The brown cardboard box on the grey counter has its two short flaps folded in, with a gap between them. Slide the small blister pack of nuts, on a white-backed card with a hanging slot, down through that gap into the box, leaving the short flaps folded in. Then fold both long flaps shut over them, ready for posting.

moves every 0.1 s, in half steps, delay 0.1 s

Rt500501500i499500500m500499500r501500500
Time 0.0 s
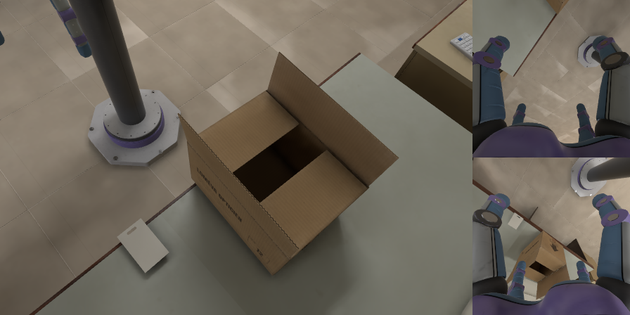C562 R423612382500600500578500562196t500390679i609500679m500609679r391500679 L548620443500600500422500438195t500610679i610500679m500390679r390500679

R508516493502494499500t500512500i488500500m500488500r512500500
R521540482504484499500
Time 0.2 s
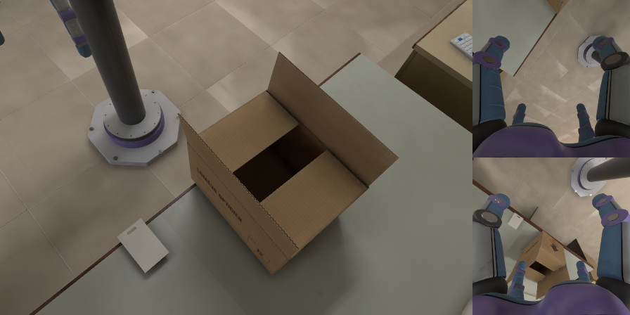C562 R423613382501600500577499563194t500393679i606500679m500606679r394500679 L548620443500600500422500438195t500610679i610500679m500390679r390500679

R532564470507476496500t500511500i489500500m500489500r511500500
R541578465508470493500t500506499i490500499m500490499r510500499
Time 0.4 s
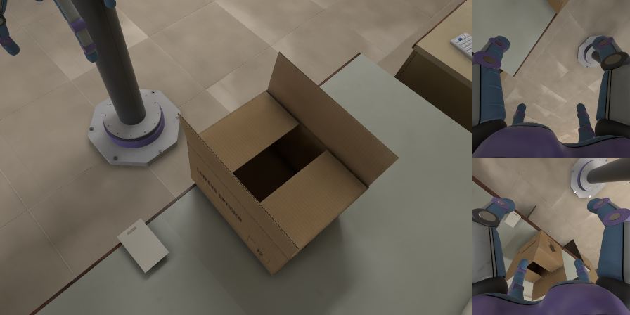C562 R427620379501600503571497570175t500402679i597500679m500597679r403500679 L548620443500600500422500438195t500610679i610500679m500390679r390500679

R542588461508468491500t500505500i489500500m500489500r511500500
R541592459505468490500t500505500i489500500m500489500r511500500
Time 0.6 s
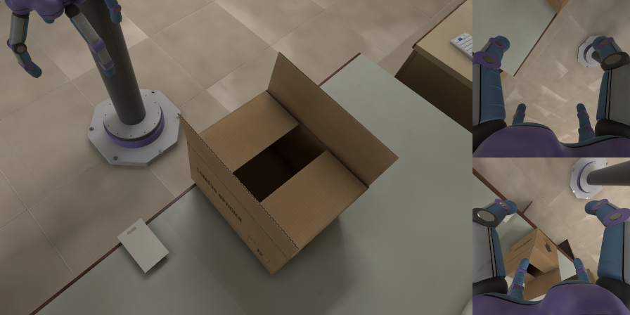C562 R431629375504600507562492578165t500406679i591500679m500591679r409500679 L548620443500600500422500438195t500610679i610500679m500390679r390500679

R538596457506468487500t500506500i488500500m500488500r512500500
R535596459506468485500t500508500i489500500m500489500r511500500
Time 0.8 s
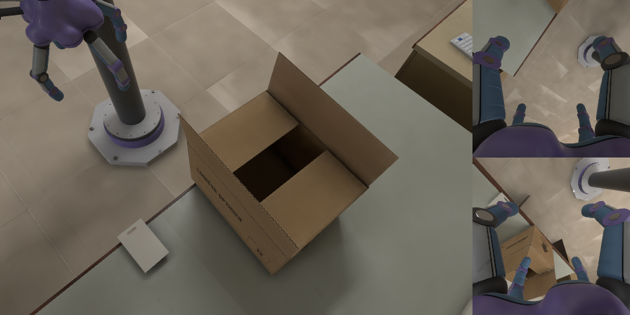C562 R436639371507599510552487584156t500409679i585500679m500585679r415500679 L548620443500600500422500438195t500610679i610500679m500390679r390500679

R533598459503468484500t500508500i489500500m500489500r511500500
R532598457500470481500t500509500i488500500m500488500r512500500
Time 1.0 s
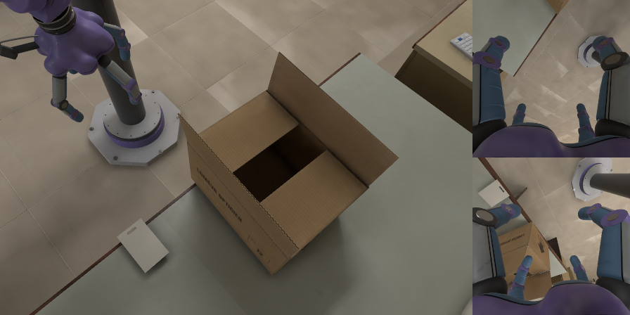C562 R439650367511598514541483590144t500414679i578500679m500578679r422500679 L548620443500600500422500438195t500610679i610500679m500390679r390500679

R530598456499470479500t500509500i488500500m500488500r512500500
R526600458501472477500t500509500i488500500m500488500r512500500
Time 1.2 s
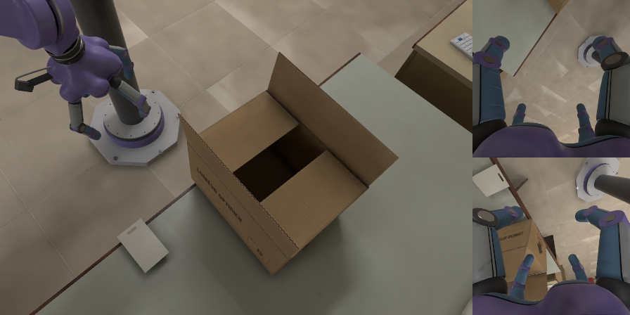C562 R443663361518597517526479594128t500421679i569500679m500569679r431500679 L548620443500600500422500438195t500610679i610500679m500390679r390500679

R524600458498474475500t500509500i488500500m500488500r512500500
R524600460497474472500t500509500i488500500m500488500r512500500
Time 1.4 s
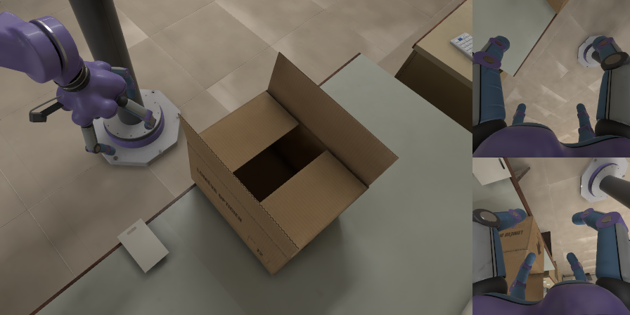C562 R445671358523596518518477596119t500425679i564500679m500564679r436500679 L548620443500600500422500438195t500610679i610500679m500390679r390500679

R523598463494476468500t500511500i488500500m500488500r512500500
R521596463491480467500t500512500i488500500m500488500r512500500
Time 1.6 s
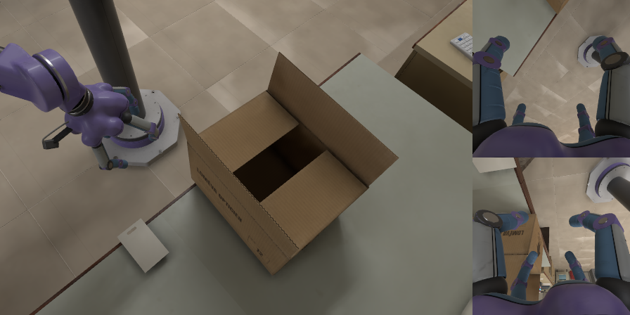C562 R448684353534592520503477597103t500433679i555500679m500555679r445500679 L548620443500600500422500438195t500610679i610500679m500390679r390500679

R523592467490484465500t500512500i487500500m500487500r513500500
R519590470488488466500t500512500i487500500m500487500r513500500
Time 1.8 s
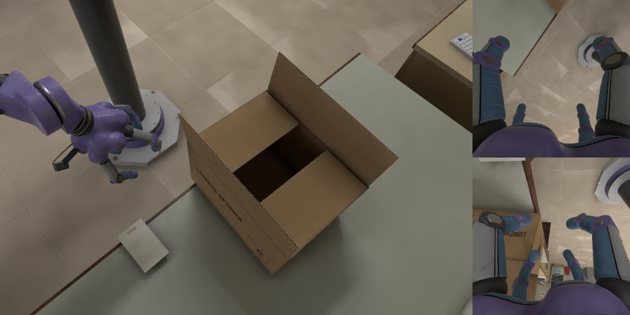C562 R450692351542589520497480598091t500439679i550500679m500550679r450500679 L548620443500600500422500438195t500610679i610500679m500390679r390500679

R514584474484492465500t500512500i487500500m500487500r513500500
R509578476480494467500t500512500i487500500m500487500r513500500
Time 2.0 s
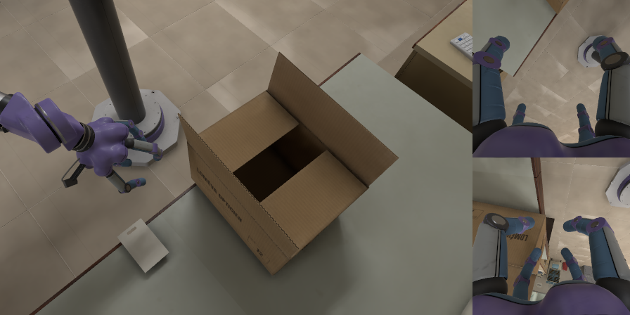C562 R451701348552584518491485598076t500447679i542500679m500542679r458500679 L548620443500600500422500438195t500610679i610500679m500390679r390500679

R504572482476498468500t500512500i487500500m500487500r513500500
R501568485476500468500t500512500i489500500m500489500r511500500
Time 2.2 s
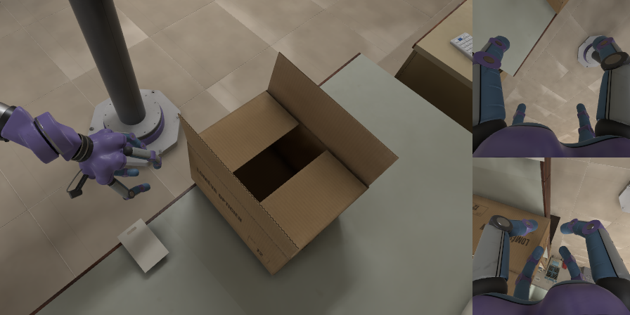C562 R452710346563577511488496599058t500456679i533500680m500533680r467500680 L548620443500600500422500438195t500610679i610500679m500390679r390500679

R496564487473504471500t500513499i494500499m500494499r506500499
R490558491472508474500t500513499i496500499m500496499r504500499
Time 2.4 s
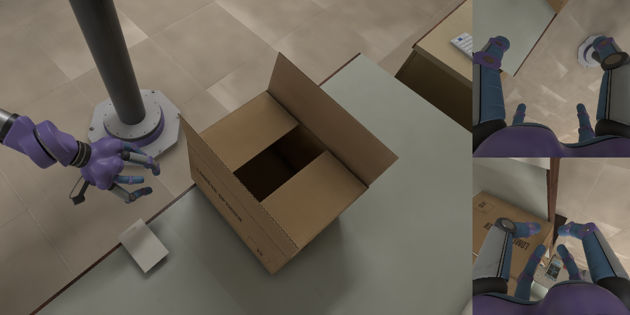C562 R452717344571571503489507599046t500464679i529500679m500529679r471500679 L548620443500600500422500438195t500610679i610500679m500390679r390500679

R484550491471510476500t500506500
R480542490470512479500t500504497i488500495m500488495r512500495
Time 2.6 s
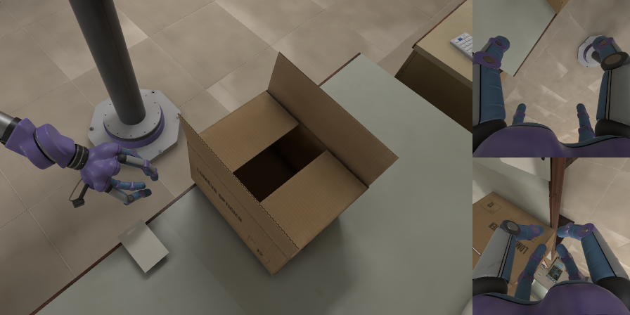C562 R450720343575566496492515599040t500469678i528500679m500528679r472500679 L548621443500600500422500438195t500610679i610500679m500390679r390500679

R472534486468516481500t500503500i499500500m500499500r501500500
R465526484468520486500t500506498i493500497m500493497r507500497
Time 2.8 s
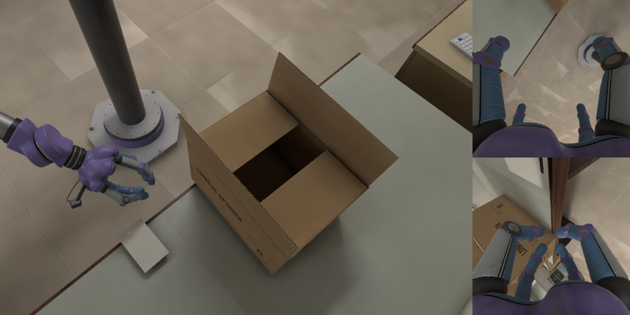C562 R448724341579559484499527596033t500470677i522500676m500522676r478500676 L548620443500600500422500438195t500610679i610500679m500390679r390500679

R459520480468522487500t500513495i485500492m500485492r515500492
R458514476470522491500t500501502i504500502m500504502r496500502
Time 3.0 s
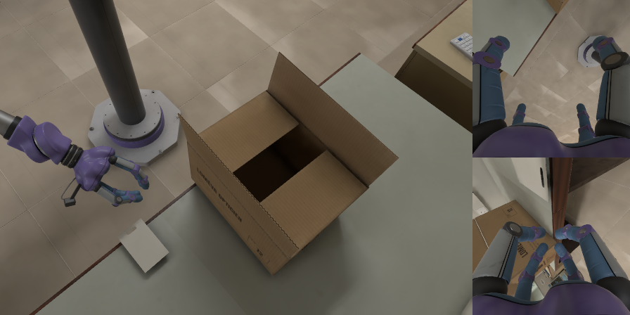C562 R444726339580553472508537592025t500475676i520500675m500520675r480500675 L548621443500600500422500438195t500610679i610500679m500390679r390500679

R456512470471524495500t500501500i499500500m500499500r501500500
R455510467470526498500t500504498i495500497m500495497r505500497
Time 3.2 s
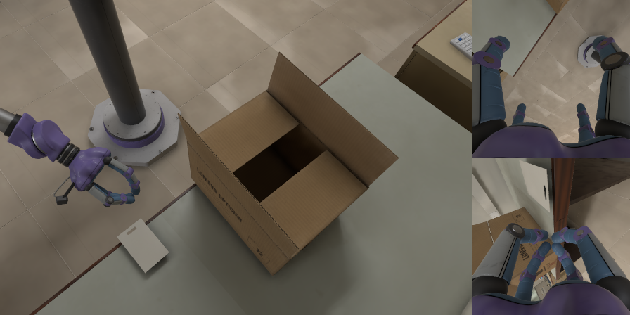C562 R439727335578548459516547587026t500475677i520500676m500520676r480500676 L548620443500600500422500438195t500610679i610500679m500390679r390500679

R458512463470526499500t500497502i507500503m500507503r493500503
R464518463473526501500t500496503
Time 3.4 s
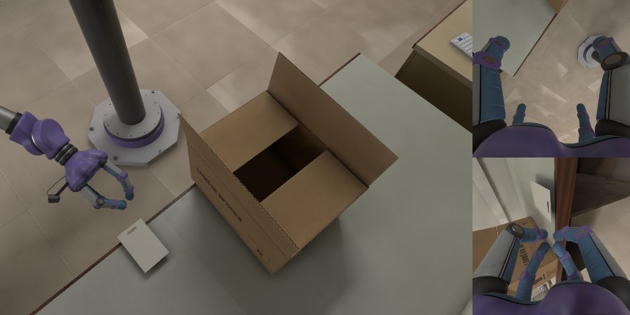C562 R434728331574542447524556579017t500479675i516500673m500516673r484500673 L548620443500600500422500438195t500610679i610500679m500390679r390500679

R476526468477524499500
R490530478481520500500
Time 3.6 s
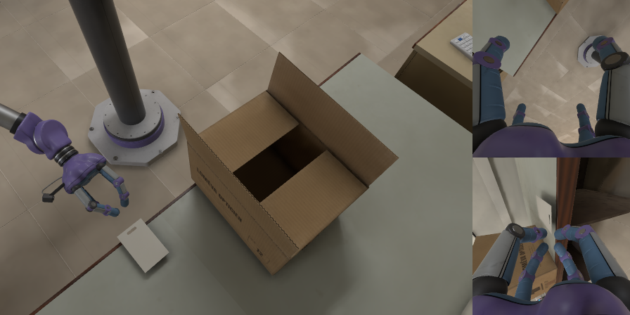C562 R431731326567536436532564570034t500473679i526500679m500526679r474500679 L548620443500600500422500438195t500610679i610500679m500390679r390500679

R499526490488512502500
R501514497496506501500
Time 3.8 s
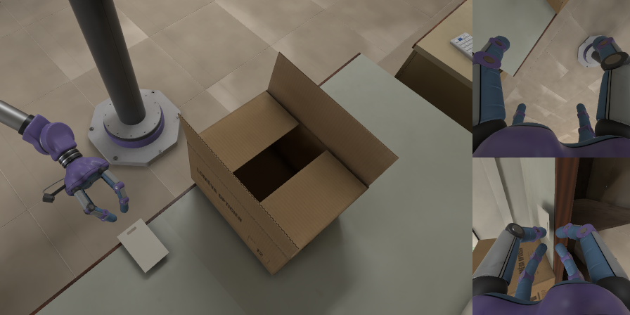C562 R431734325565534432534567566035t500473679i527500679m500527679r473500679 L548621443500600500422500438195t500610679i610500679m500390679r390500679

hold
hold
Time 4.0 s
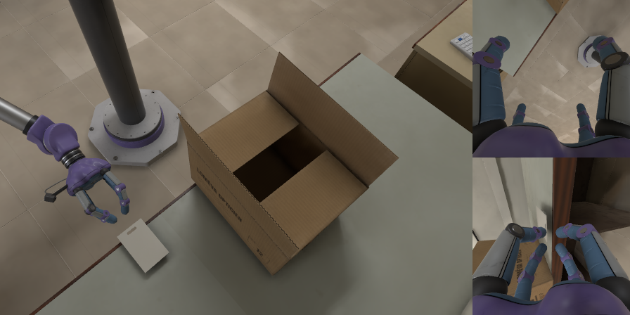C562 R431734325564534432535566566035t500473679i527500679m500527679r473500679 L548620443500600500422500438195t500610679i610500679m500390679r390500679

R516502486
R528506471499500498500
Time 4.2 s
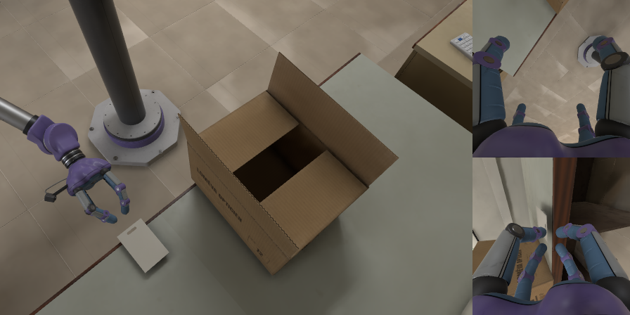C562 R433734323565534432535566566035t500473679i527500679m500527679r473500679 L548620443500600500422500438195t500610679i610500679m500390679r390500679

R533508466
R529504467
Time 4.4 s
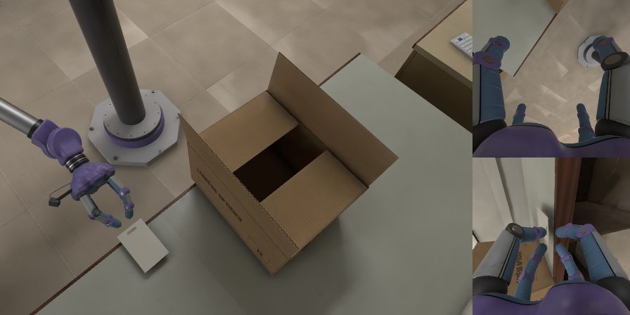C562 R436735320565534432535566566035t500473679i527500679m500527679r473500679 L548621443500600500422500438195t500610679i610500679m500390679r390500679

R526500472
R520498478
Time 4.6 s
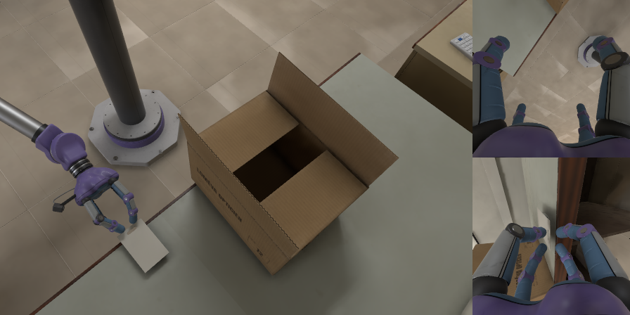C562 R439735317565534432535566566035t500473679i527500679m500527679r473500679 L548621443500600500422500438195t500610679i610500679m500390679r390500679

R514496485
R511494488
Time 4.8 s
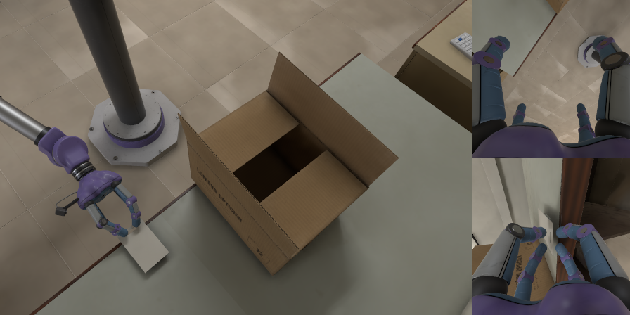C562 R440735315565534432535566566035t500473679i527500679m500527679r473500679 L548620443500600500422500438195t500610679i610500679m500390679r390500679

R509492490
R506494492
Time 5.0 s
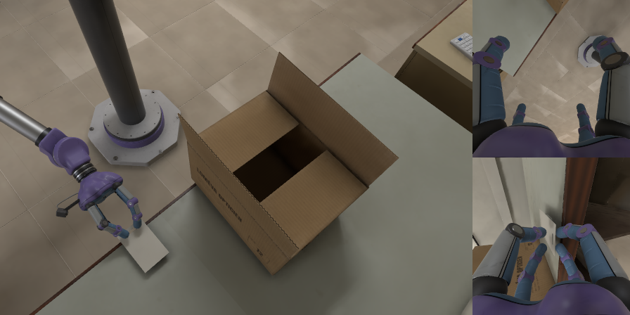C562 R441734314565534432535566566035t500473679i527500679m500527679r473500679 L548620443500600500422500438195t500610679i610500679m500390679r390500679

R503496495
hold
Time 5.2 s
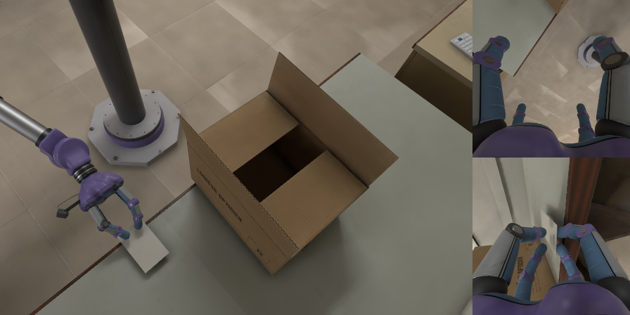C562 R441733314565534432535566566035t500473679i527500679m500527679r473500679 L548620443500600500422500438195t500610679i610500679m500390679r390500679

hold
R500500500
Rt500505500i495500500m500495500r505500500
hold
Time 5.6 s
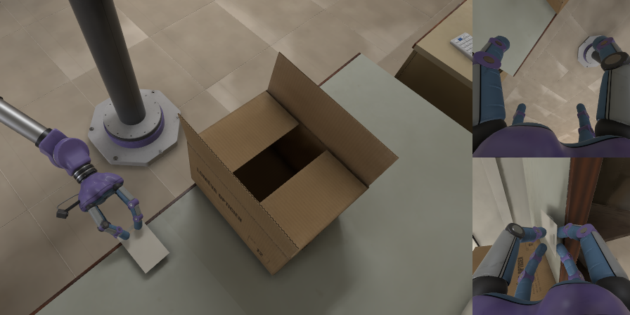C562 R441733314565534432535566566035t500473679i527500679m500527679r473500679 L548621443500600500422500438195t500610679i610500679m500390679r390500679

Rt500506500i495500500m500495500r505500500
Rt500506500i494500500m500494500r506500500
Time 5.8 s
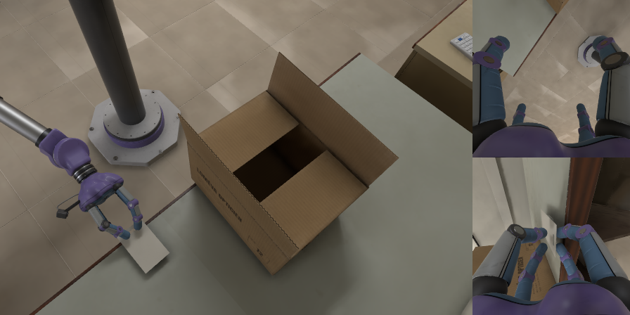C562 R441733314565534432535566566027t500477679i524500679m500524679r477500679 L548621443500600500422500438195t500610679i610500679m500390679r390500679

Rt500505500i494500500m500494500r505500500
Rt500506500i494500500m500494500r506500500
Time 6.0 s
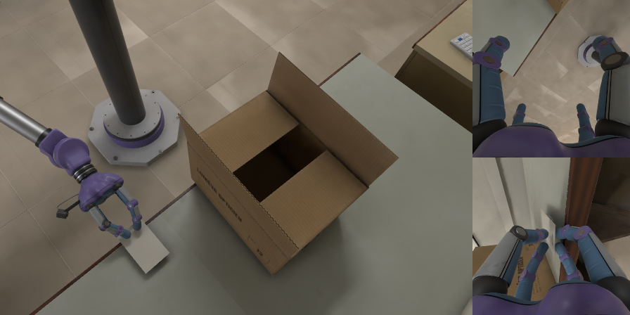C562 R441733314565534432535566566022t500480679i521500679m500521679r479500679 L548620443500600500422500438195t500610679i610500679m500390679r390500679

Rt500506499i494500499m500493499r506500499
Rt500506499i493500499m500493499r506500499
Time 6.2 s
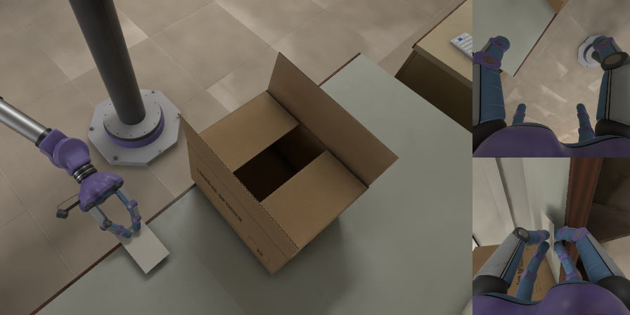C562 R441733314565534432535566566015t500483679i518500680m500518680r482500679 L548620443500600500422500438195t500610679i610500679m500390679r390500679

Rt500505500m500494500r506500500
Rt500499500i499500499m500499499r505500500
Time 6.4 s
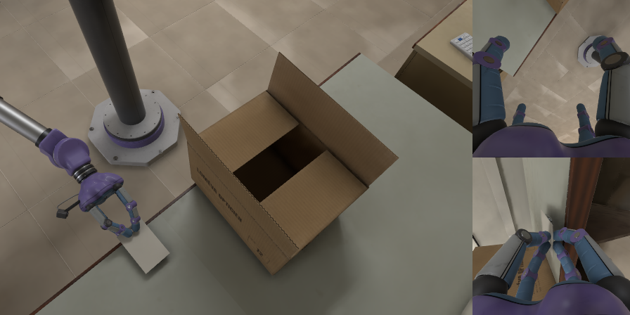C562 R441733314565534432535566566009t500486679i515500679m500515680r486500679 L548620443500600500422500438195t500610679i610500679m500390679r390500679

Rt500501499i497500498m500497498r501500499
Rt500505496i491500495m500491494r506500495
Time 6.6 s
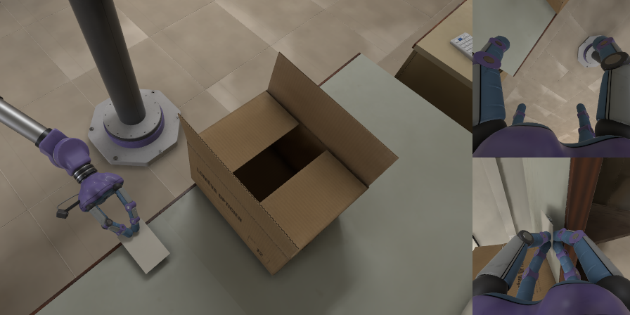C562 R441733314565534432535566566009t500486679i516500680m501515680r487500680 L548620443500600500422500438195t500610679i610500679m500390679r390500679

Rt500509495i485499493m499486493r510500493
Rt500511494i484499491m499484491r514500491
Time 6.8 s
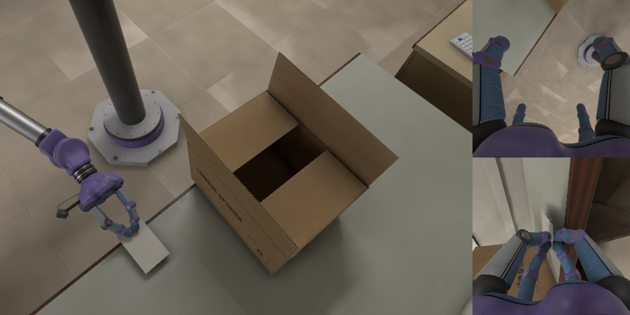C562 R442733314565534432535566566006t500487678i513501679m501513679r487499678 L548620443500600500422500438195t500610679i610500679m500390679r390500679

R501496502t500510495r513501492
R499480503
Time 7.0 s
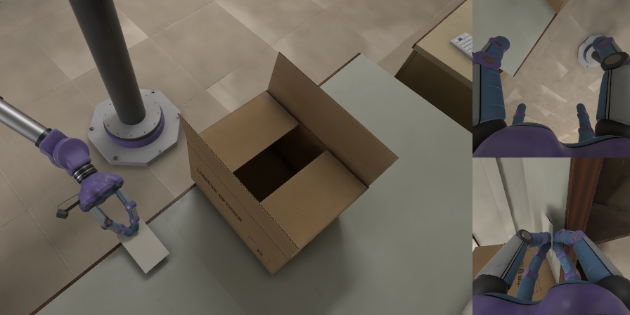C562 R442733314565534432535566566005t500488678i513501678m501513679r488499678 L548620443500600500422500438195t500610679i610500679m500390679r390500679

R497462503
R497446505503502503500
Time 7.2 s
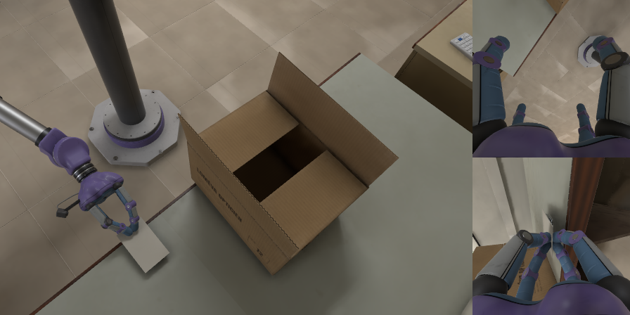C562 R441730314565533431535566566004t500489678i512501678m500512678r488500677 L548621443500600500422500438195t500610679i610500679m500390679r390500679

R501440508506506506500
R510440516511508509500
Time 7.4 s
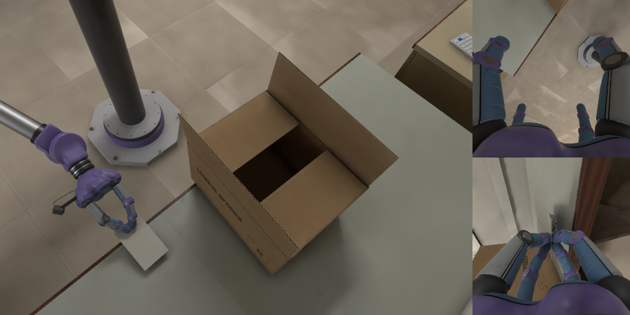C562 R441724315563535431535566566003t500489678i512501678m500512678r489500677 L548621443500600500422500438195t500610679i610500679m500390679r390500679

R517442524514508510500i488498493m499487493r513500493
R524442534515510514500
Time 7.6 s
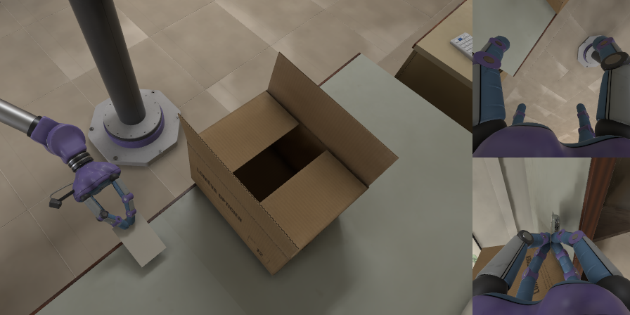C562 R442719317560541431535564568003t500489678i512501678m500512678r489500677 L548620443500600500422500438195t500610679i610500679m500390679r390500679

R529440543516510516500
R531438553518508517500
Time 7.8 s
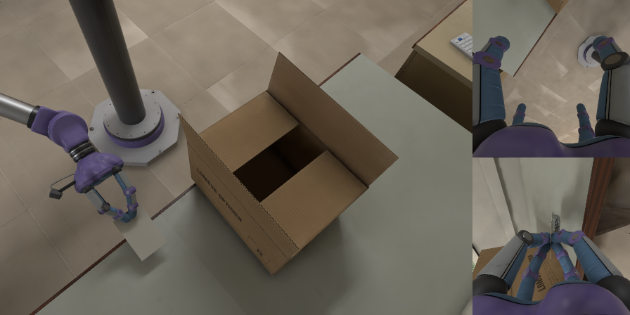C562 R444713321555547431535562571003t500489678i512500678m500511678r489500677 L548621443500600500422500438195t500610679i610500679m500390679r390500679

R531432559523508520500
R528428564524508521500
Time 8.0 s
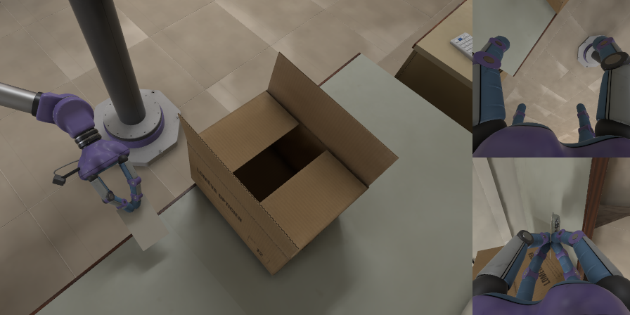C562 R448705329548558435532558575003t500489678i512500678m500511678r489499677 L548620443500600500422500438195t500610679i610500679m500390679r390500679

R525424568526504521500
R521422569529502522500i489498494m499488493r514501492
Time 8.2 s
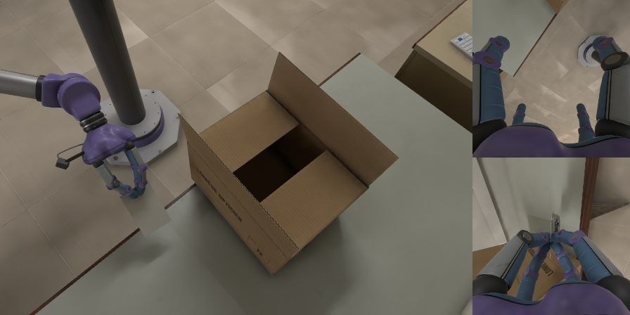C562 R450700334544565438530554578003t500489678i512500678m500511678r489499677 L548621443500600500422500438195t500610679i610500679m500390679r390500679

R519420568530500519500
R519418568532498514500
